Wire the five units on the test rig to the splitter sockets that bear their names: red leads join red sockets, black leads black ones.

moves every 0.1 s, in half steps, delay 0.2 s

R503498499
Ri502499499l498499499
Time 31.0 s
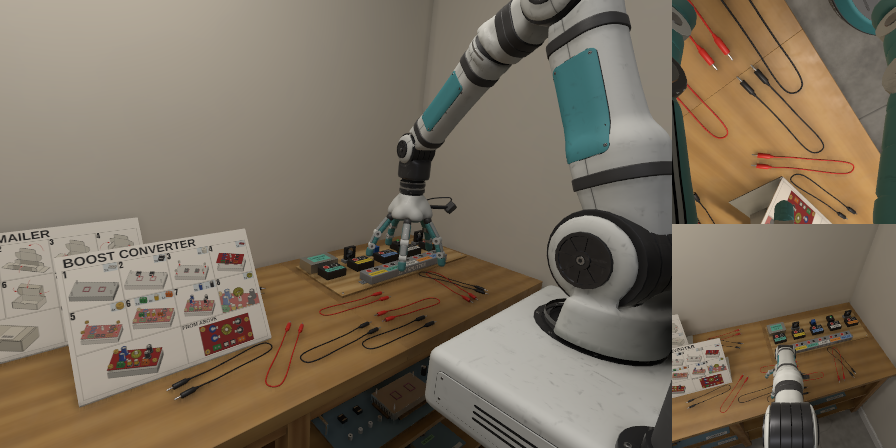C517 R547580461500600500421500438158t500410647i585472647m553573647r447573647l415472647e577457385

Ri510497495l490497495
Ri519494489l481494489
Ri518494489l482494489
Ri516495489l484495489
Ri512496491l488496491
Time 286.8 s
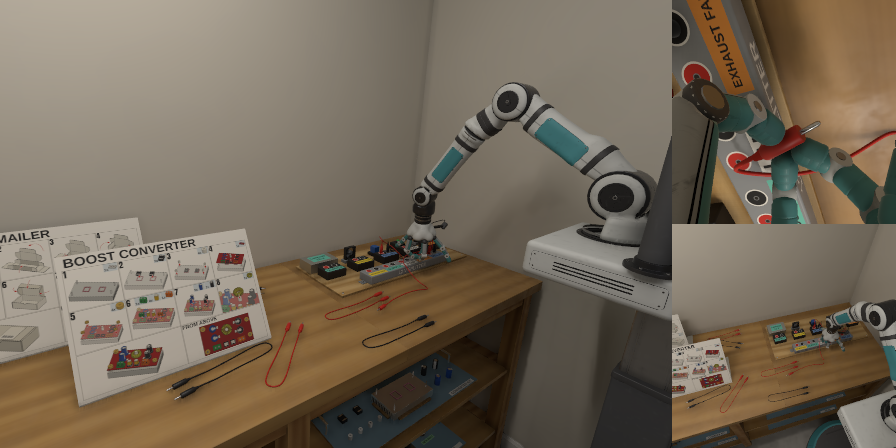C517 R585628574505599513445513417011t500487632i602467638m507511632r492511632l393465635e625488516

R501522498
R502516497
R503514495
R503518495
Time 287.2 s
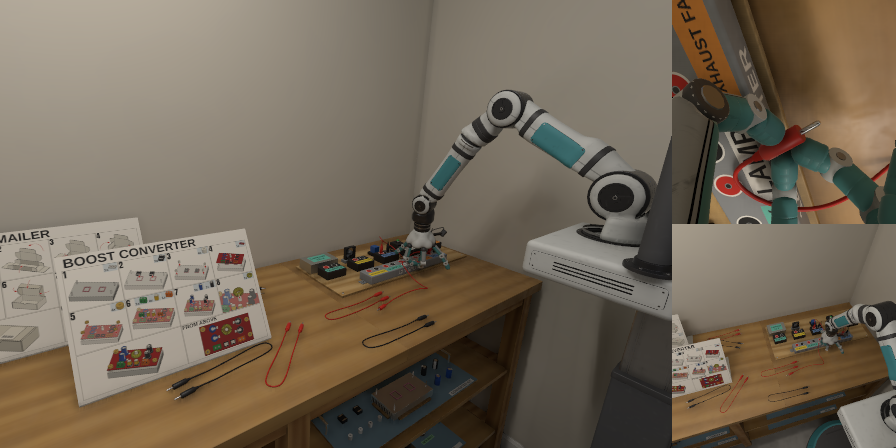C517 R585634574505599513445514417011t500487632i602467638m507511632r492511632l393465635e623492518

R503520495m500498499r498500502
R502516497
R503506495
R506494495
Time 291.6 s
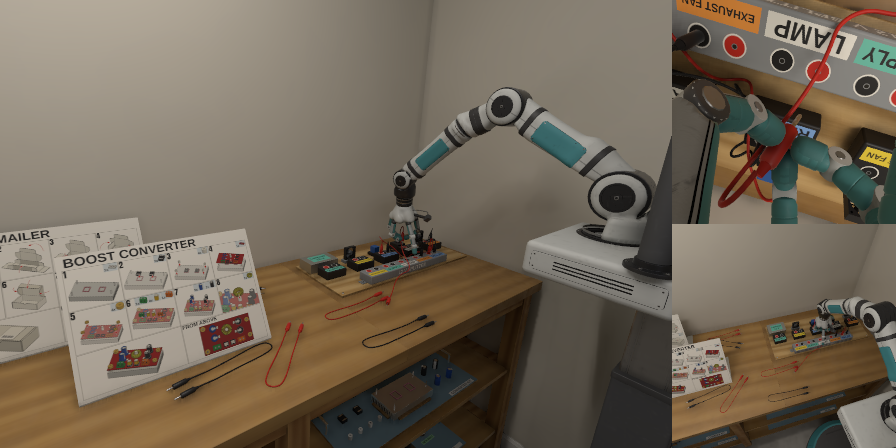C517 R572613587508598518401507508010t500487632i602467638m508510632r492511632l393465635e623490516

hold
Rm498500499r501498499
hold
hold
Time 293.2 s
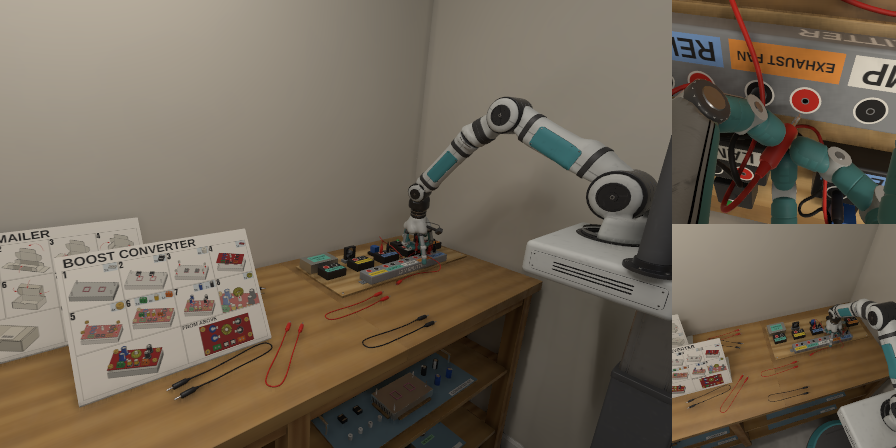C517 R586626596508598519402504522010t500487632i602467638m507510631r492511632l393465635e626496524

R505506496501510503500
R506514495501518506500
R506516495
R503512495502504501500
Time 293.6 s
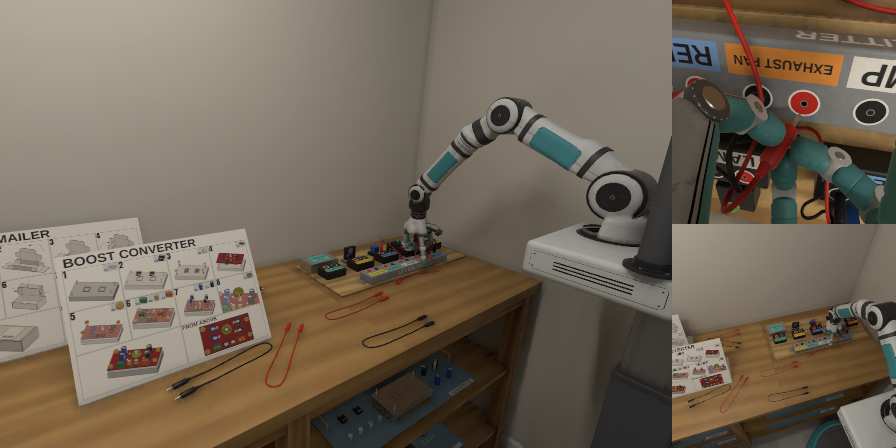C517 R586627596508598519404503526010t500487632i602467638m507510631r492511632l393465635e626496524

R502506497
R501502498
R501500496
R499500494499500502500
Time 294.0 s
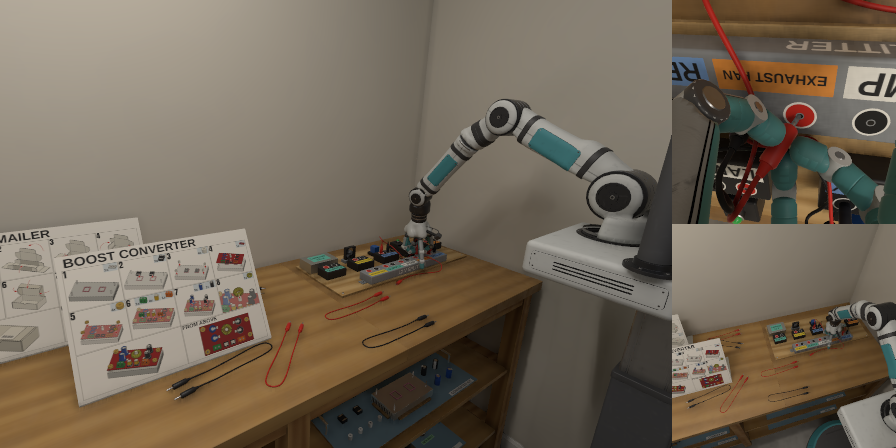C517 R587630595508598520405501530010t500487632i602467638m507510631r492511632l393465635e626497524

R498500492494500501500
R500500490490500500500
R500500490487502501500
R500502490486502503500
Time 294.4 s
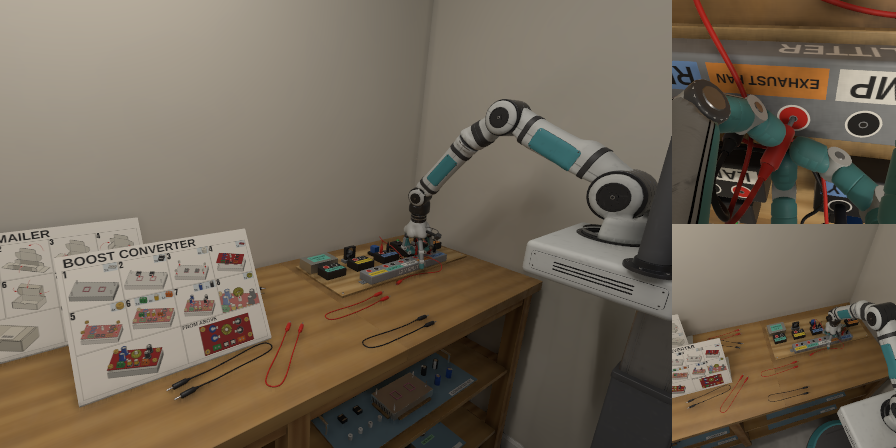C517 R586630594507598517405502530009t500487632i602467638m507510631r492511632l393465635e626497524

R501502491486500503500
R500502493488500504500
hold
R501500498497500501500
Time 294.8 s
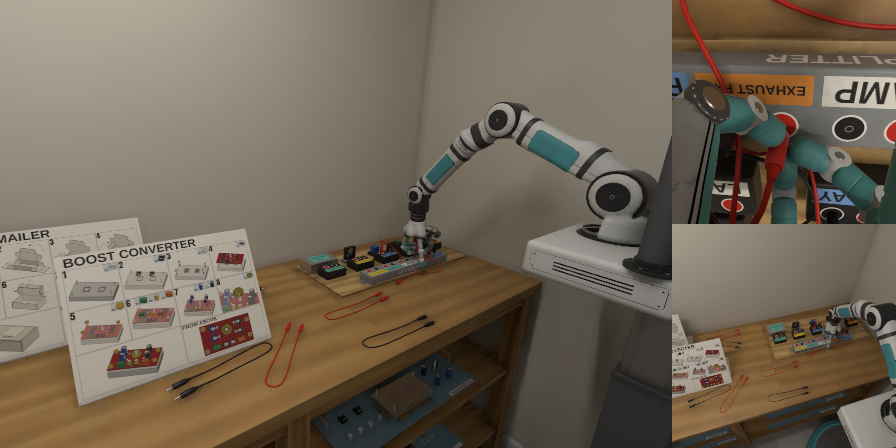C517 R585630592506600508405503530009t500488632i602467638m507510631r492511632l393465635e626499526

hold
hold
R504498501t500502499m499499500
R505498503t500504497i498500502m498497499r503496498l501501501
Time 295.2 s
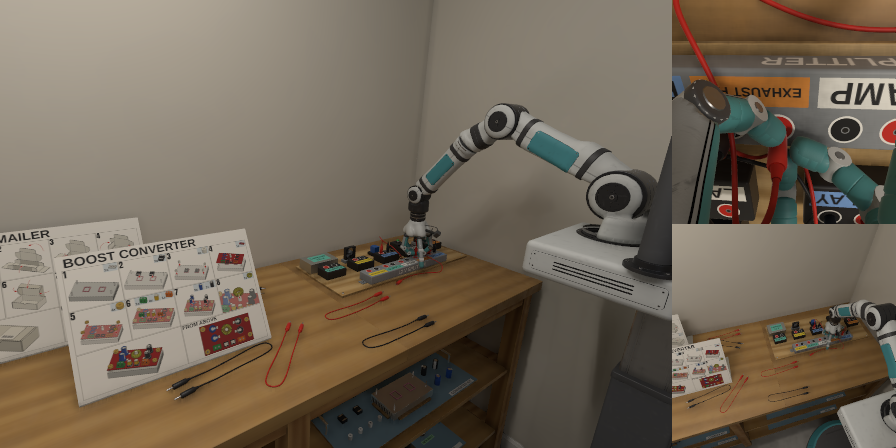C517 R585631592506600505405504530009t500488632i602467638m507510631r492511632l393465635e626500526

R505502503t500507495i497501503m497496497r504495496l503501503
R504504501i495502503m497496497r504494496l505502504
R504506498t500507495i493502504r504493495l505502504
R502508497t500508494m496496496r505492494l503501502
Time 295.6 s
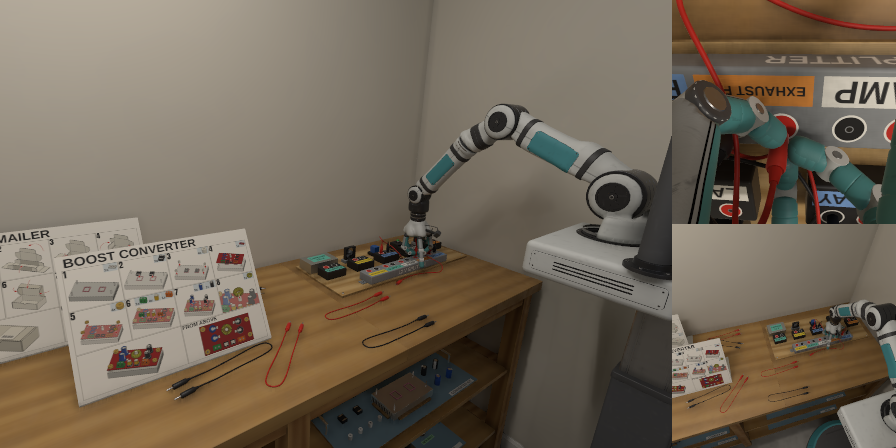C517 R586631592506600505405504530007t500489631i600467639m506508630r493512632l395466636e626500527

R501508498t500509493i493502503m495495495r506491493
R501506498t500511492m495494494r506490492l501500501
R501506498t500512491i496502502m494493493r507489491
hold
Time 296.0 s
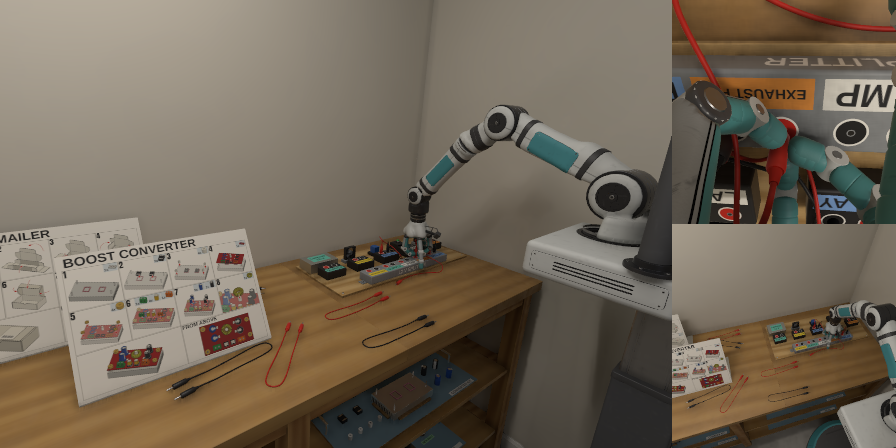C517 R586632592505600506405504530007t500489631i592470643m506508630r493512632l401468641e626501527

R504506498
Ri499500501
hold
hold
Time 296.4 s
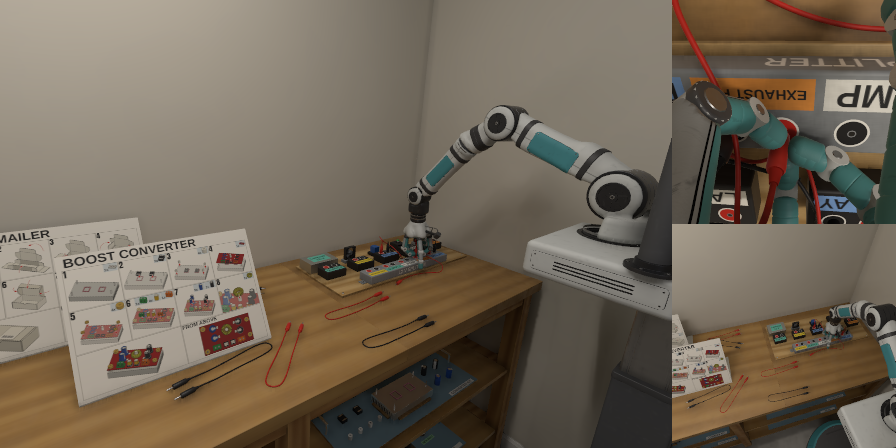C517 R586632592505600506405504530007t500489631i590471645m506508630r493512632l400468640e626501527

R501502498
R501500498t500511491
Rt500507494i506498497m496496496r504492494l497499498
Rt500499499i515495491m501502500r500498498l491497493
Rt500493501i518494489m504507502r497503500
Rt500492501i516495489m505508502r496504500
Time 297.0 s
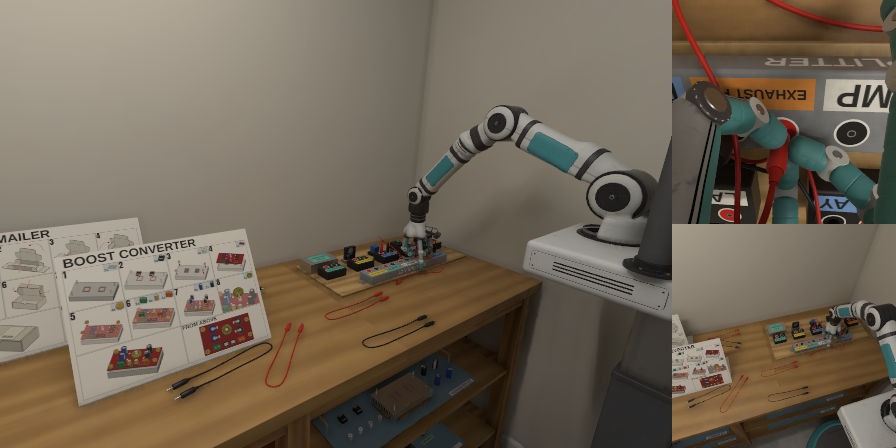C517 R586632592506600505405504530007t500489631i592470644m506508630r493512632l399467639e626501527

R504498498t500493502i511496491r496504501l495498495
Rt500497501m502503501l494498494
Rr499500500l494498494
R503496499t500501500i503499497l495498495
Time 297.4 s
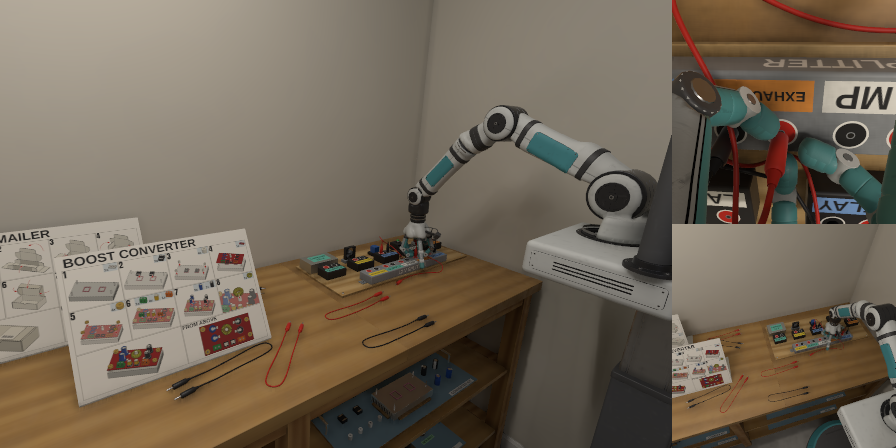C517 R586632592506600505405504530021t500481633i610464632m511515632r489515632l392465633e626501527

R503482502l494498494
R507468504l494497493
R505462503l494497492
R504468501l494497492
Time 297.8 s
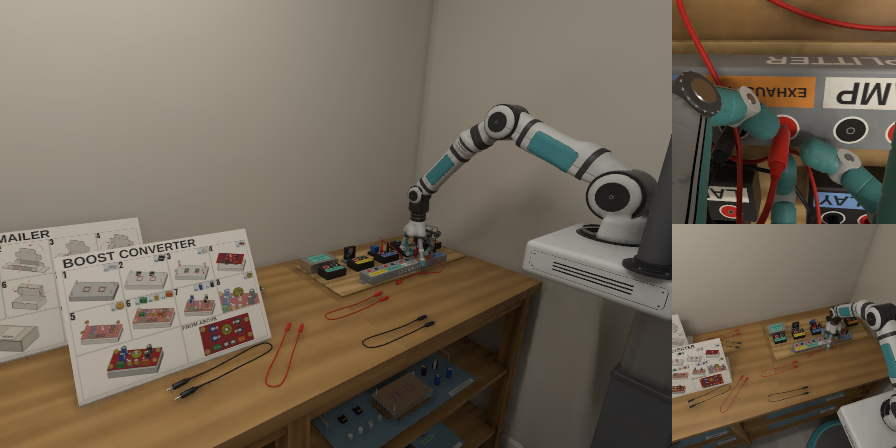C517 R586630592505600505405504530021t500481633i611464631m511515632r489515632l389465631e626500527

R503482499l494497492
Rl495498492
Rl495498493
Rl496498493
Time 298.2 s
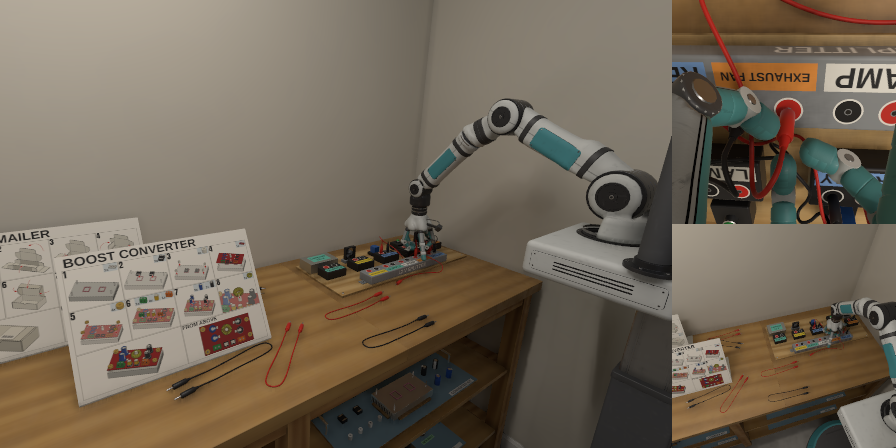C517 R586625593505600505405504530021t500482633i611464631m511515632r489515632l387463628e628497525

Rl496498493
Rl495498492
R502498501t500502500m499499500r501499500l498499497
Rt500505500m497496500r503496500l501500500
Rt500505500l502501502
Rt500505500m497496500r503496500
R503498499t500505500m497496500r503496500
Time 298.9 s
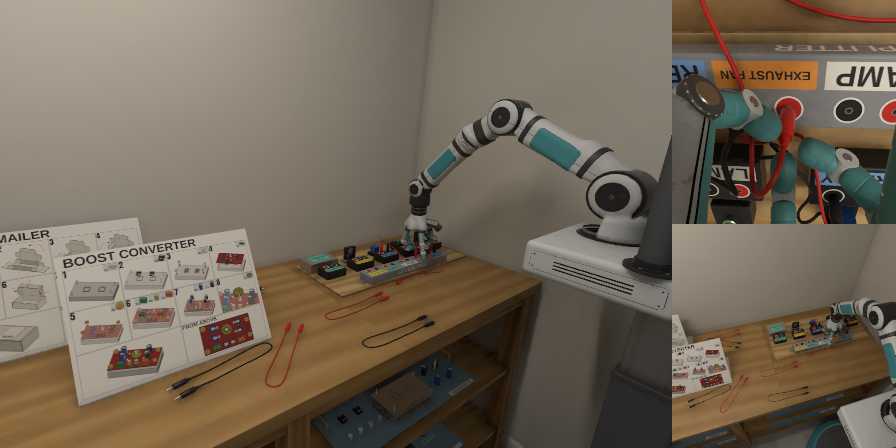C517 R586625593506600505405504530016t500485633i611464631m510513633r490513633l388464630e628497526

Rt500505500m497496500r503496500
Rt500505500m497496500r503496500
Rt500505500m497496500r504496500
Rt500501500m496495501r501500500
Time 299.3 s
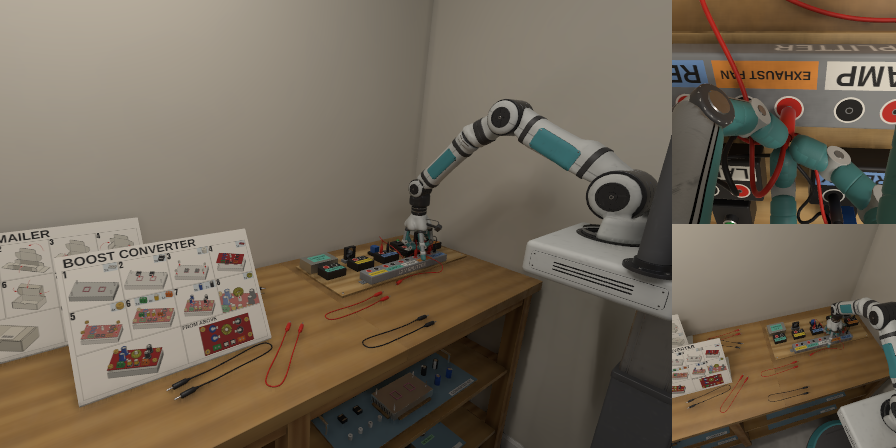C517 R586625593505600505405504530005t500491633i611464631m507509633r493509633l390465632e628497526

R504502498t500501499m497497500r502499499
R505506496t500507495i500500499m496495495r505495495l498499498
R505510496t500512490i498501502m494492490r508491491l501500501
R504516498t500516487i495502505m492489488r509488489l504501503
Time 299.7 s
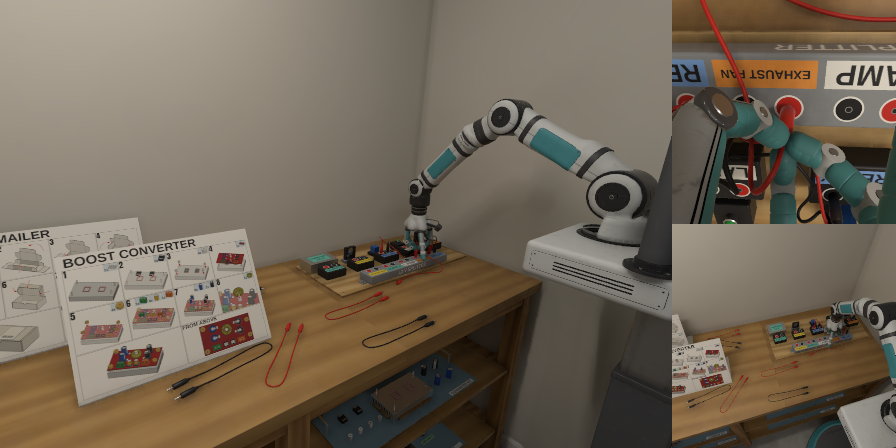C517 R586625593505600506405503530002t500491634i611464631m505506635r493508634l390465632e628497526

R504522498i494502505l506502505
R504524498i494502505l507502505
R504528498t500515488i495502504l506502505
R504536498i496501503l506501504
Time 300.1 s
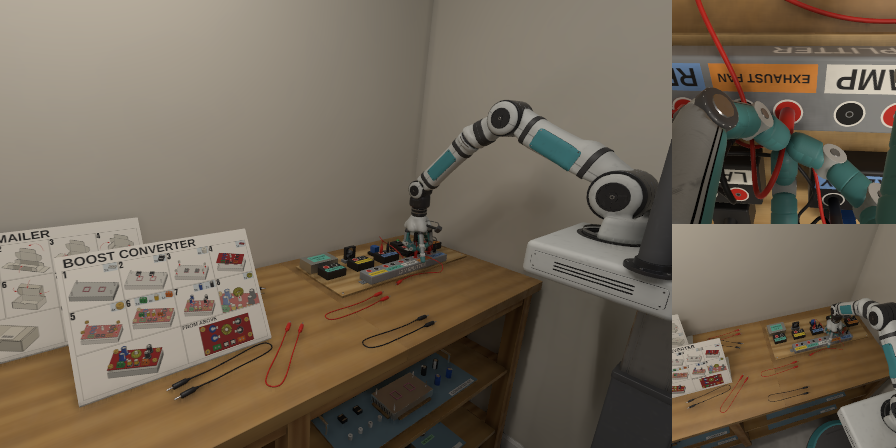C517 R586626593505600506405503530002t500492633i605466636m506507634r494508633l395466636e627498526

R504536498i497501502l506501504
Rl503500502
Rl503501501
Ri498501501l501500500
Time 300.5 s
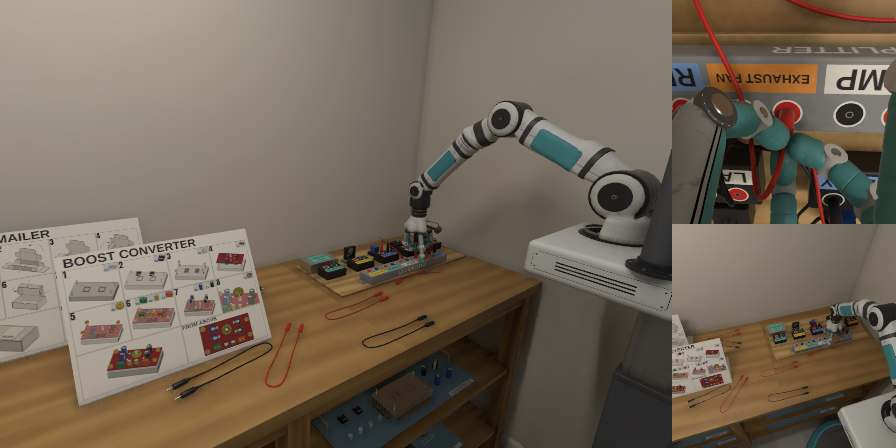C517 R586627593505600506405503530003t500492633i600467640m506507633r494508633l401468641e627498526

R506532499i497501502
R506518499i496501502l504501502
R504504498t500515489i497501502m491489490r509489490
R503500499t500509492i502499498m494494493r505493493l499500499
R500498500t500497497i511497492m500502497r499502497l488496492
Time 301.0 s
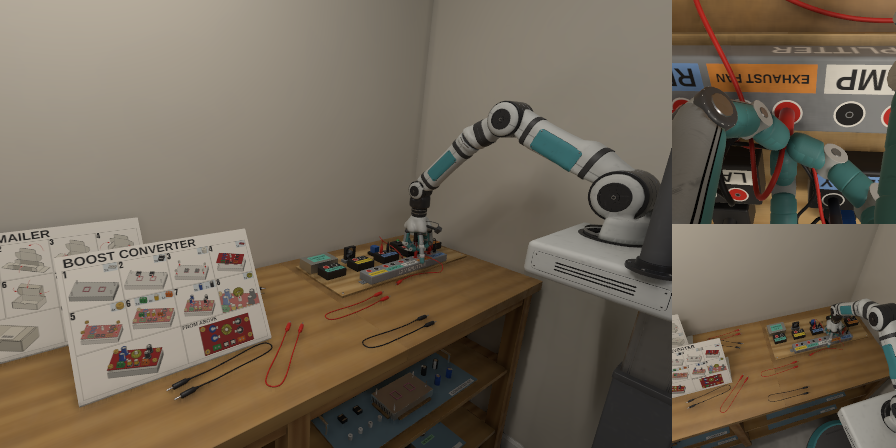C517 R586627593505600506405503530002t500492633i597468641m506507633r494508633l403469642e627498526

R500494500t500489499i515495489m505508499r495507499l482494487
R501488498t500498500m500501500r500500501
R504482498t500498501i508497493m501503501r499502502l491497492
R504480498t500498501m501503501r498502501l495498495
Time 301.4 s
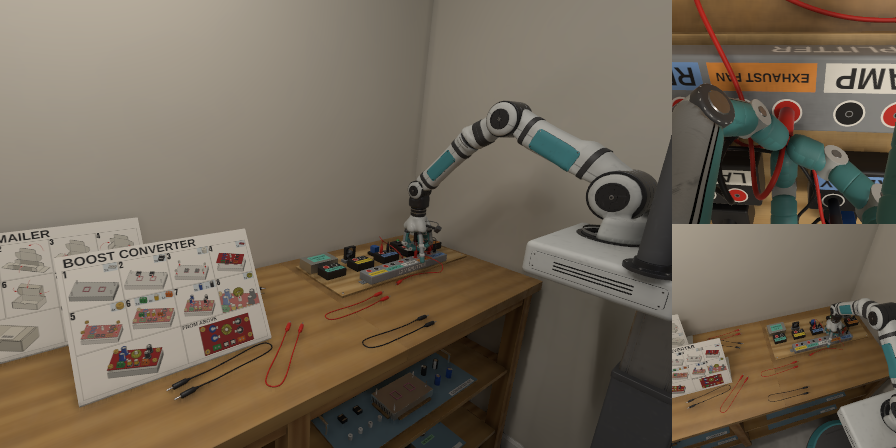C517 R586626593506600505405504530006t500489631i604466636m507508631r493509631l396466637e627498526

R503468499t500492500m504506500r496506500
R501458498t500490500m506508500r494508500l497499497
R501450498t500489500m507509500r493510500l499500500
R503452499t500489500m507510500r493510500l501500501
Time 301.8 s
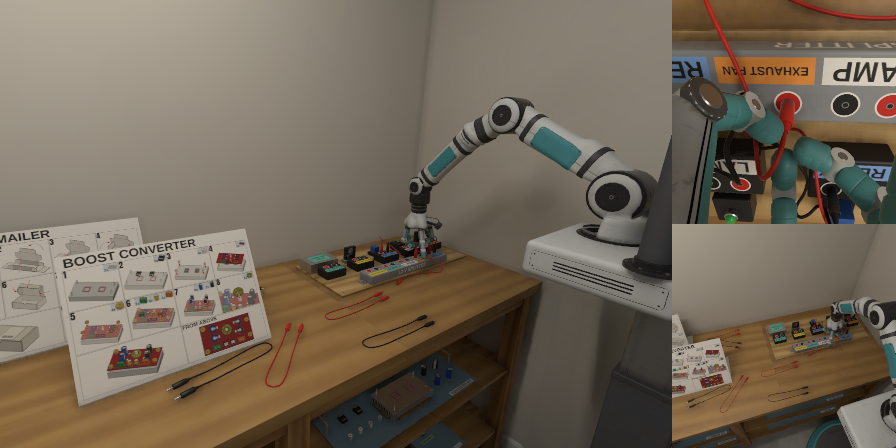C517 R586622593505600505405504530016t500484633i612463630m509513632r491513633l387463629e628495525

R503462499t500490501m507509501r493509501
R503478499
R503488499l499500499
Rm501501501
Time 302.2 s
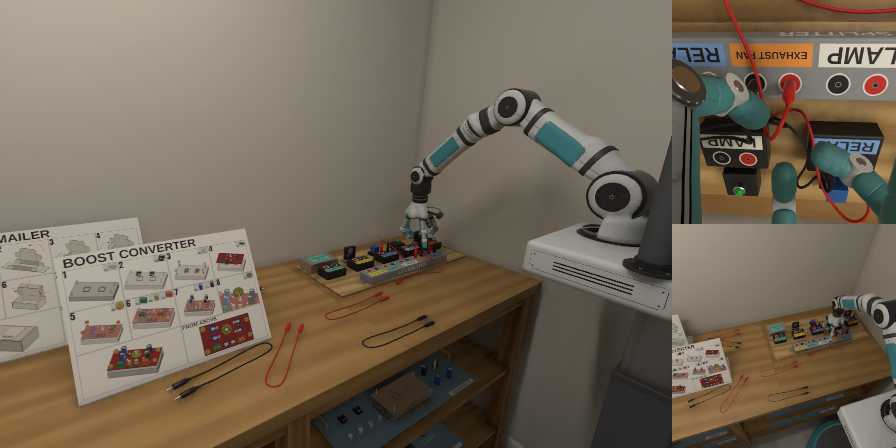C517 R586612593505600506405504530042t500470633i612463629m517523632r483523633l388463630e630490522

hold
hold
hold
R493496486498500503500t500502499m499499499r501499499
R481494470494500505500t500505499m497496499r503496499
